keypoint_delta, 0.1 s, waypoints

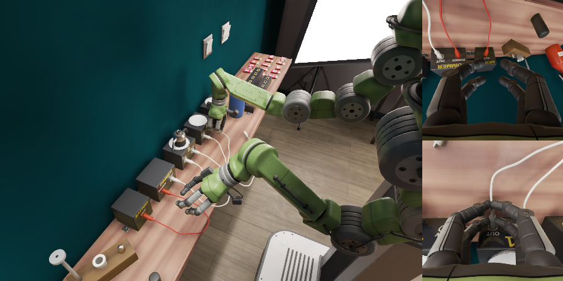R 39 720 857, -2 100 1, -42 0 -91, 0, tips 18 -8 145, 18 4 143, -18 11 145, -18 -12 145. L -59 598 392, -71 70 -3, -18 -23 -96, 26, tips 19 21 146, 18 -21 147, -18 -21 146, -18 20 147. Base. Camera 766, 1 68 74, 100 -2 0

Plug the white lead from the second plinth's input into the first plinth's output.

R501500499498499502498499502t500522487i500473482m500465479r500536478 L497500502501501494503504502t500501500i500499500m500500500r500500500 B500500500
